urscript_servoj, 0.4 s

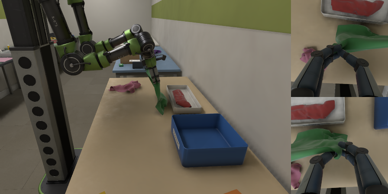R joints -6 6 105 38 -89 97, 551 -107 194, 28 0 -96, 0 -100 0, 0, tips 0 -6 145, 12 5 147, -12 4 147. L joints -3 1 113 39 -95 98, 514 130 211, 27 0 -96, 0 -100 0, 0, tips 0 4 144, 12 -4 146, -12 -5 147. Torso joints 733. Base. Camera 442 -1074 524, 5 91 -40, 100 -5 0
servoj([-0.1060, 0.0967, 1.8278, 0.6649, -1.5596, 1.6889]) # right
rq_move(255) # right
set_thumb([0.000, -0.006, 0.145]) # right
set_index([0.012, 0.005, 0.147]) # right
set_middle([-0.012, 0.004, 0.147]) # right
servoj([-0.0512, 0.0195, 1.9723, 0.6894, -1.6544, 1.7044]) # left
rq_move(255) # left
set_thumb([0.000, 0.004, 0.144]) # left
set_index([0.012, -0.004, 0.146]) # left
set_middle([-0.012, -0.005, 0.147]) # left
set_torso([0.733])
set_base([0.000, 0.000, 0.0000])

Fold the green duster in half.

servoj([-0.1177, 0.0038, 1.7932, 0.6743, -1.5497, 1.7000]) # right
rq_move(254) # right
set_thumb([0.000, 0.023, 0.127]) # right
set_index([0.012, -0.017, 0.134]) # right
set_middle([-0.012, -0.019, 0.133]) # right
servoj([-0.0569, -0.1075, 1.9495, 0.6913, -1.6274, 1.6922]) # left
set_thumb([0.000, -0.022, 0.127]) # left
set_index([0.012, 0.017, 0.134]) # left
set_middle([-0.012, 0.017, 0.134]) # left
